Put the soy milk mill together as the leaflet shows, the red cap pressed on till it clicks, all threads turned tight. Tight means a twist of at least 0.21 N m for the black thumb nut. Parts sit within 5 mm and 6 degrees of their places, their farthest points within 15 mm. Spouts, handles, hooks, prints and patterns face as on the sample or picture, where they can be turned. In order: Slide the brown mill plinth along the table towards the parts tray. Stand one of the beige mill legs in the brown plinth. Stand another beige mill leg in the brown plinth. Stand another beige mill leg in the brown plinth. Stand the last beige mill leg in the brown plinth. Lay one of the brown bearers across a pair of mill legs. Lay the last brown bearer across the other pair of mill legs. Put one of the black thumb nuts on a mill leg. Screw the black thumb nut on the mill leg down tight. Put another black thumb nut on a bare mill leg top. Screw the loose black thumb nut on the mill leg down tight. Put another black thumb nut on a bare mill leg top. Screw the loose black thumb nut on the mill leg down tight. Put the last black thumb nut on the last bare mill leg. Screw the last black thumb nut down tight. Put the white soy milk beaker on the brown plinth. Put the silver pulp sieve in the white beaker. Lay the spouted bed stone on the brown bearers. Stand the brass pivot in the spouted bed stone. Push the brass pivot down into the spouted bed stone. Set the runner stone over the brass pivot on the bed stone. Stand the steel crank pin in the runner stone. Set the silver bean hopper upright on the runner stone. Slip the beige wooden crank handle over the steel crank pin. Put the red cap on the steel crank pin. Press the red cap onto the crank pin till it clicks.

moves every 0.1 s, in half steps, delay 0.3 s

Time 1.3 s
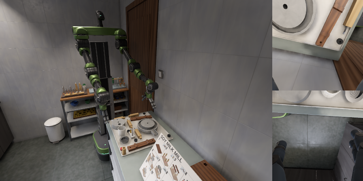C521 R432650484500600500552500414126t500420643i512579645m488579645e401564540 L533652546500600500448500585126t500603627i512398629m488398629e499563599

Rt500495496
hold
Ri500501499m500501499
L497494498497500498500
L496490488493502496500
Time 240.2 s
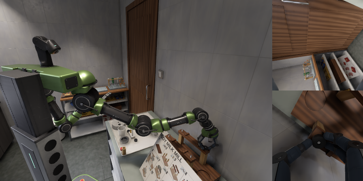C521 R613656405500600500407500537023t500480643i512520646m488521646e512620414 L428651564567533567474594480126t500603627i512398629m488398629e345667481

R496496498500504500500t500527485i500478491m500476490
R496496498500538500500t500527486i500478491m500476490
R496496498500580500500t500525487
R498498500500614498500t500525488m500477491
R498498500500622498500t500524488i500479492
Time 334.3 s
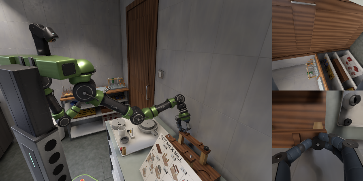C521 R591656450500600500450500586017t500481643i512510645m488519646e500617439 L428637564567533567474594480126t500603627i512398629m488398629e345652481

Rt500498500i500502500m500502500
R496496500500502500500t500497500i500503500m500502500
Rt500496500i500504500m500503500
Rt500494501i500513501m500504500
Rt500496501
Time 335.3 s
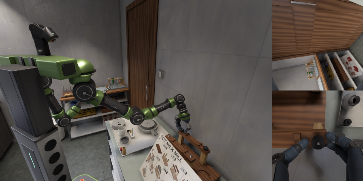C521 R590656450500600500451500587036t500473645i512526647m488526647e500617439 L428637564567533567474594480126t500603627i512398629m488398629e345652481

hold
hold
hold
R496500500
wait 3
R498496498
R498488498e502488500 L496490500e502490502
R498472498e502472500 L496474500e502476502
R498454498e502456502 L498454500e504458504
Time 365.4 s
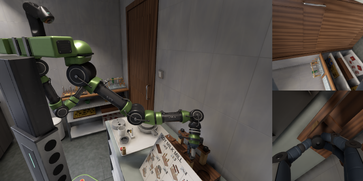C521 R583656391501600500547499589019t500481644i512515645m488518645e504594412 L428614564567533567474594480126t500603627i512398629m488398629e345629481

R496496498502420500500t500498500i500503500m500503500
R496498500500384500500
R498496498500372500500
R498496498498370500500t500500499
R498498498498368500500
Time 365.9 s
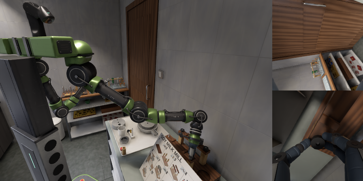C521 R583656391500600501532499595025t500477644i512518645m488521646e502597412 L428614564567533567474594480126t500603627i512398629m488398629e345629481

R496498498500368498500
R498498500500368498500t500501500
R498498500500368498500
R498498500500376498500
R498496498500412498500
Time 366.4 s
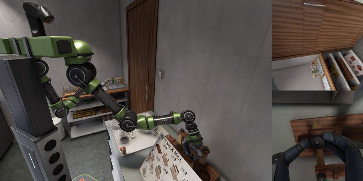C521 R583656391499600501432499574026t500477644i512518645m488521646e487611412 L428614564567533567474594480126t500603627i512398629m488398629e345629481

hold
R498498498500486498500t500501500
hold
hold
R496498500t500500502i500500501m500498501
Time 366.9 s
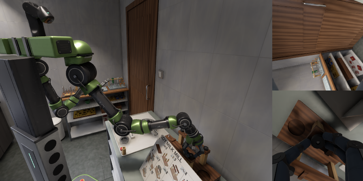C521 R583656391500600500406500533026t500477644i512519645m488521646e482614409 L428614564567533567474594480126t500603627i512398629m488398629e345629481

R498498502500508500500t500501502
R496498500500542500500t500502501
R496498500500584500500t500506498i500496499m500495498
R496498498500614500500t500518493i500485495m500486495
R498498498500626500500t500527487i500478491m500479491
R498498498500630500500t500523489i500482492m500483493
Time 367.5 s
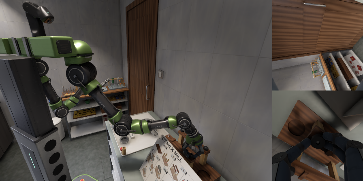C521 R583656391500600500411500545024t500478645i512519646m488520647e483614410 L428614564567533567474594480126t500603627i512398629m488398629e345629481

R496498498498630500500t500521491i500483494m500483494
R496496498498630500500t500518493i500485495m500484495
R496496498498630500500
R496498498500630500500t500515494i500487495m500486495
R496498496500624502500t500511496i500490497m500490497
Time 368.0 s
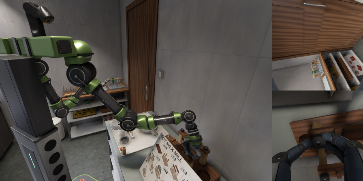C521 R583656391500600501482499598019t500481644i512517646m488518646e495605413 L428614564567533567474594480126t500603627i512398629m488398629e345629481

R496496496500590502500t500504499i500497499m500497499
R496494496498544502500t500499500i500501500m500501500
R496496498500478500500t500499500i500502500m500502500
R496496500500422500500t500497500i500503500m500503500
R496498500500386500500
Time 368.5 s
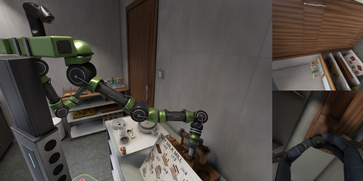C521 R583656391500600500562500579021t500480644i512517646m488519646e508589411 L428614564567533567474594480126t500603627i512398629m488398629e345629481

R498496500500372500500
R498496498500372498500i500502500m500502500
R498498498500370498500i500503500m500502500
R496498498498372498500i500503500
R498498498498370498500t500499501i500499500m500500501
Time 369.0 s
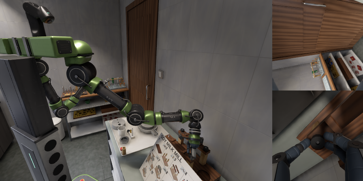C521 R583656391499600501505499600028t500477644i512521646m488522646e496603413 L428614564567533567474594480126t500603627i512398629m488398629e345629481

R498496498500372498500t500503500i500496500m500497500
R498498498500378498500t500509498i500490498m500491498
R498496498500410498500t500504500i500497500m500496500
R498498498500454498500t500510497i500493498m500492498
R496498498500522500500t500520491i500485494m500484494
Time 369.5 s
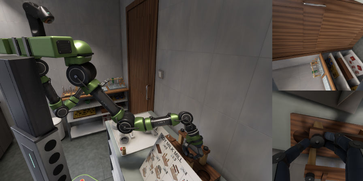C521 R583656391499600500421499561028t500477645i512521646m488522647e483614410 L428614564567533567474594480126t500603627i512398629m488398629e345629481

R496500498500578500500t500525487i500480491m500480491
R496498500500614500500t500521490i500483493m500482493
R498498500500628500500t500521491i500483494m500481493
R498498500498630500500m500480492
R498498498498632500500t500521491i500483494
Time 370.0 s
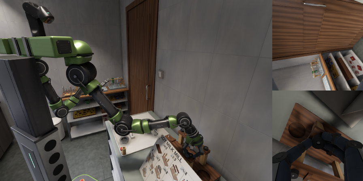C521 R583656391499600501419499559019t500482643i512516645m488519646e484613411 L428614564567533567474594480126t500603627i512398629m488398629e345629481

R496498498498632500500
R496498498498632500500
R496498496498632502500t500520492i500484494m500481493
R496498496498624502500t500515494i500489496m500486495
R494496496498592502500t500505499i500496499m500495499
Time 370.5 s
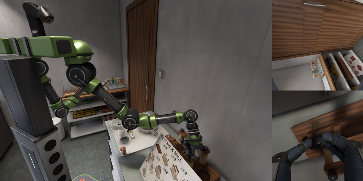C521 R583656391501600501510499599018t500482643i512516645m488519646e498602413 L428614564567533567474594480126t500603627i512398629m488398629e345629481

R494496496498546502500t500499500i500501500m500501500
R494496498500480502500t500498500i500502500m500502500
R496498498500424500500t500498500i500503500m500502500
R496498498500386500500
R496496498498374500500i500501500m500501500
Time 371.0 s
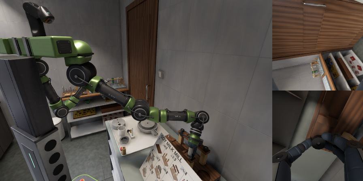C521 R583656391500600500563500578022t500480644i512517646m488520646e507590411 L428614564567533567474594480126t500603627i512398629m488398629e345629481

R496496498498370500500t500500499m500501500
R498496498498370500500
R498498498500370498500
R498498498500372498500t500497502i500502501
R498498500500372498500t500501501i500499500m500497500
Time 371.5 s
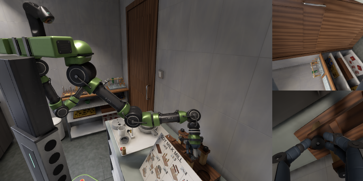C521 R583656391499600501485499599026t500478644i512519646m488522646e492607413 L428614564567533567474594480126t500603627i512398629m488398629e345629481

R498498500500378498500t500508499i500494499m500492498
R498496498500410498500t500520493i500485495m500484495
R498496498500456498500t500529485i500477490m500477490
R496498500500522500500t500524488i500484493m500479491
R496498500500578500500t500522490i500487495m500477491
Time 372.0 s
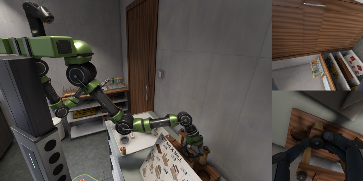C521 R583656391499600500412499547022t500479644i512517645m488520646e482614409 L428614564567533567474594480126t500603627i512398629m488398629e345629481

R496496500500614500500t500516494i500493498m500480493
R498496500498628498500
R498498498498630498500t500517493i500492497m500479492
R498498498498632500500t500519493i500490497m500478492
R498498496498632500500t500517493i500491497m500479492
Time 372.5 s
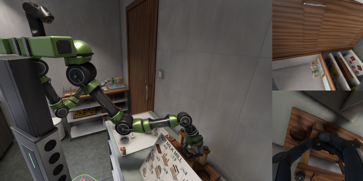C521 R582656391499600501438499579016t500483643i512511644m488520646e486612412 L428614564567533567474594480126t500603627i512398629m488398629e345629481

R496498496498632502500t500516494i500492498m500480493
R496500496498632502500t500514495i500494498m500484495
R494500496498626502500t500509497i500496499m500488497
R494498496498594502500t500503499i500498499m500496499
R494496494498548502500t500499500i500501500m500501500
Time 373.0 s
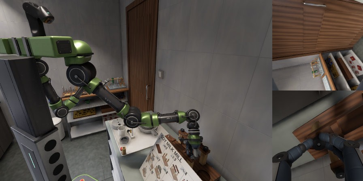C521 R583656391501600501529499596016t500483643i512511644m488520646e501598412 L428614564567533567474594480126t500603627i512398629m488398629e345629481

R496498496498480502500t500498500i500502500m500502500
R496498498500422500500t500497500i500503500m500503500
R496498500500384500500i500503500
R496496498498372500500
R496496496498370500500m500500499
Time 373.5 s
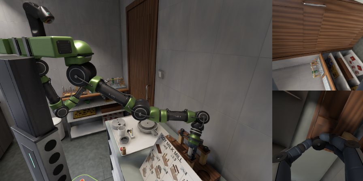C521 R583656391500600501556499583020t500480644i512513645m488522646e505593412 L428614564567533567474594480126t500603627i512398629m488398629e345629481

R498498498498370498500m500499500
R498498498500368498500m500499500
R498498500500368498500t500500499
R498496500500368498500
R498498500498376498500
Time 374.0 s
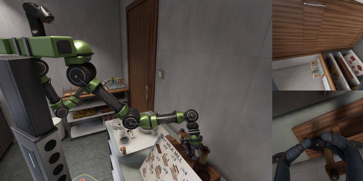C521 R583656391500600501466499594024t500478644i512515645m488524646e489609412 L428614564567533567474594480126t500603627i512398629m488398629e345629481

R498496498498412498500
Rt500502500
hold
hold
hold
